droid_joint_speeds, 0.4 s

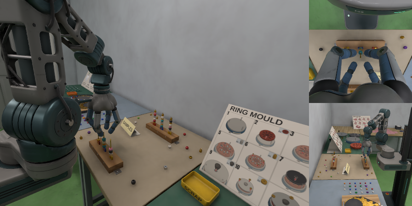R joints 74 -112 -8 138 0 50 -8, 299 -12 131, 0 0 -100, 71 71 0, 38, tips 0 -28 158, 28 0 158, 0 28 157, -28 0 158. Torso joints 572. Base. Camera 79 -560 442, 64 71 -31, 76 -65 7

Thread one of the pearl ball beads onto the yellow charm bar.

[-0.21, 0.43, 0.30, -0.53, -0.01, 0.23, 0.17, 0.77, 0.000, 0.000, 0.000, 0.000, 0.000, 0.000, 0.000, 0.000, 0.000, 0.000, 0.000, 0.000, 0.000, 0.000, 0.000, 0.000]
